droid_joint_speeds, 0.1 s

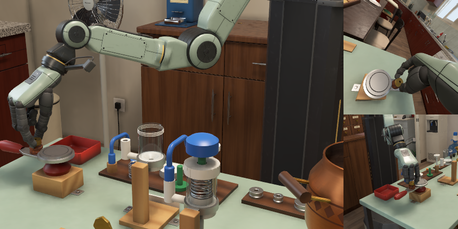R joints 20 28 79 9 -71 -14, 733 -187 119, 0 0 -100, 99 -11 0, 0, tips 4 45 148, 34 71 150, 8 53 84, -14 49 76. Torso joints 650. Camera 1268 853 563, -65 -69 -33, -73 69 0

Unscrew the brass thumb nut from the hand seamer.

[0.00, 0.00, 0.00, 0.00, 0.00, 0.00, 1.00, -0.067, -0.098, 0.015, 0.052, 0.093, 0.027, 0.000, 0.000, 0.000, 0.000, 0.000, 0.000, 0.000]
